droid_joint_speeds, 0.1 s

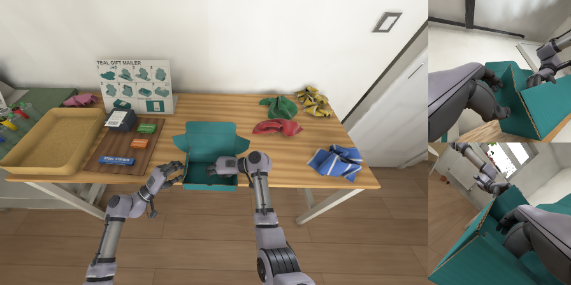R joints 32 -9 74 53 -88 -82, 587 -5 844, 18 41 -89, -2 91 42, 40, tips 16 22 120, 23 76 125, 5 77 126, -11 40 66, -27 37 60. L joints 9 16 86 124 -48 -90, 574 143 899, 58 -74 -34, -31 18 -93, 45, tips 16 -17 124, 23 -77 125, 5 -77 125, -11 -41 66, -27 -37 59. Torso joints 582. Base. Head 0 52. Camera 236 0 1529, 62 0 -79, 0 -100 0

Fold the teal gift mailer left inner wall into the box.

[0.01, 0.00, -0.01, 0.00, 0.00, 0.00, 0.41, 0.000, 0.000, 0.000, 0.000, 0.000, 0.000, 0.000, 0.000, 0.000, 0.000, 0.000, 0.000, 0.000, 0.000, 0.000, 0.09, 0.01, 0.10, -0.46, -0.27, 0.11, 0.54, 0.000, 0.000, 0.000, 0.000, 0.000, 0.000, 0.000, 0.000, 0.000, 0.000, 0.000, 0.000, 0.000, 0.000, 0.000, 0.000, 0.000, 0.000, 0.00, 0.00, 0.00]
